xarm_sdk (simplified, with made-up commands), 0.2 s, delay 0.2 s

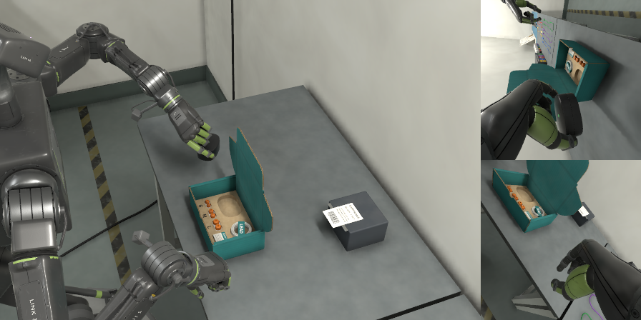R 347 -368 134, 0 0 -100, 90 44 0, 7, tips 15 31 124, 15 62 125, 6 44 74, -10 40 66, -21 39 59. L 478 80 144, 67 -5 -74, 8 100 0, 51, tips 15 -2 124, 15 -91 125, 6 -45 63, -10 -42 56, -22 -42 51. Base. Camera 194 -1085 1165, 23 71 -67, 95 -31 0
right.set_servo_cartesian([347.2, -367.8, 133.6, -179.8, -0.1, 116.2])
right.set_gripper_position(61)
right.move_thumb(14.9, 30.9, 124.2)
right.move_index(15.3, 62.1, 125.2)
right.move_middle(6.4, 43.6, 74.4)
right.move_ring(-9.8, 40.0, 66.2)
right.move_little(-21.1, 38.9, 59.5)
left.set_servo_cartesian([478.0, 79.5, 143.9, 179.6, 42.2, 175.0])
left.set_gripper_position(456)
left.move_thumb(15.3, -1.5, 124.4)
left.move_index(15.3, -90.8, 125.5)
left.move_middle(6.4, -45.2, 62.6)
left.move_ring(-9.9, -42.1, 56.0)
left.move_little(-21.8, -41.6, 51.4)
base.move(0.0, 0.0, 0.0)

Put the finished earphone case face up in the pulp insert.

right.set_servo_cartesian([347.6, -368.6, 133.4, -179.8, -0.1, 116.2])
right.set_gripper_position(59)
right.move_thumb(14.8, 30.5, 124.2)
right.move_index(15.2, 62.0, 125.2)
right.move_middle(6.3, 43.6, 74.5)
right.move_ring(-10.0, 40.1, 65.9)
right.move_little(-20.8, 38.9, 59.5)
left.set_servo_cartesian([471.9, -3.3, 156.7, 180.1, 42.3, 192.5])
left.set_gripper_position(321)
left.move_thumb(15.3, -10.1, 124.5)
left.move_index(15.5, -83.1, 125.8)
left.move_middle(6.4, -45.2, 62.5)
left.move_ring(-10.0, -42.4, 55.7)
left.move_little(-21.1, -40.7, 52.0)
base.move(0.1, 0.0, 0.0)
